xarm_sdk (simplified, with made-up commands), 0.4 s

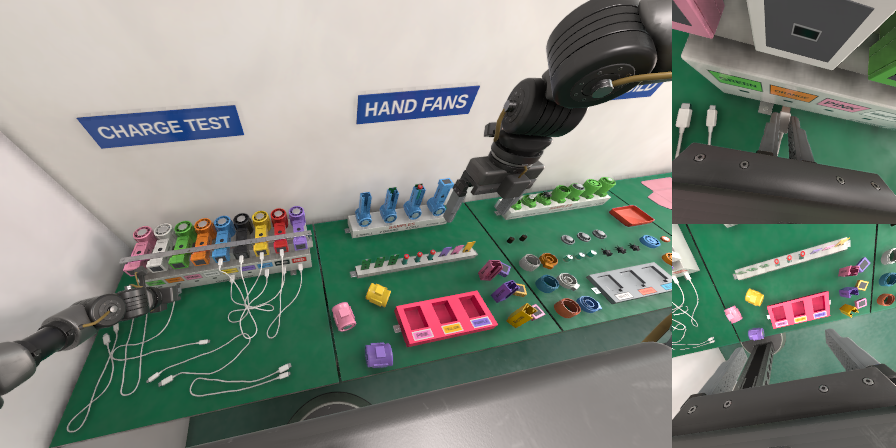R 414 -359 479, 0 0 -100, 0 -100 0, 110. L 592 468 50, 56 1 -83, 1 -100 0, 13. Base. Camera 127 -14 839, 64 -12 -76, -18 -98 0
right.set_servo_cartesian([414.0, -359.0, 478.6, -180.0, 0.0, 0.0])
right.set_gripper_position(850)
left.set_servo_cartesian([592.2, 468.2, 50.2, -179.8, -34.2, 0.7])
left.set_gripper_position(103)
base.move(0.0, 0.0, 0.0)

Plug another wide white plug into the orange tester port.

right.set_servo_cartesian([413.9, -359.1, 478.6, -180.0, 0.0, 0.0])
left.set_servo_cartesian([601.7, 467.4, 50.4, -179.9, -34.3, 0.6])
left.set_gripper_position(2)
base.move(0.1, 0.0, 0.0)
